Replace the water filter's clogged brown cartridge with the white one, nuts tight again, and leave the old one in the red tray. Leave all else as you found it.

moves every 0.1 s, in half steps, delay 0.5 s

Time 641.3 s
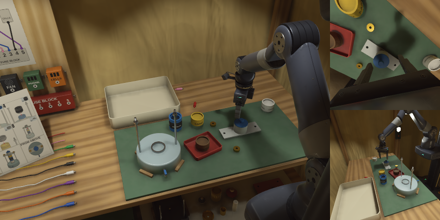C540 R571711501500600500541500591075e584596437

R584514557
R578516552
R562518541
R543518528
R521510514
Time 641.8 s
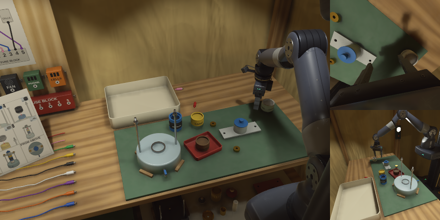C540 R594715517500600500541501591075e596607446

R507502502
hold
hold
hold
hold
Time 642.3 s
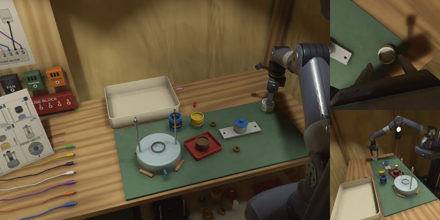C540 R611720529500600500541501591075e606621453

R497498499
hold
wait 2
R496524506
R491550511
R492556509
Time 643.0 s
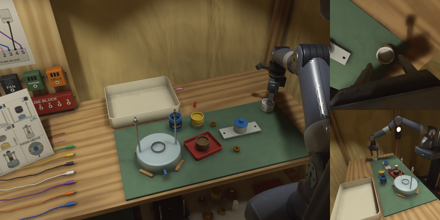C540 R611720529500600500541500591075e606622453

R498544501
R501524497
hold
R499500498
hold
hold
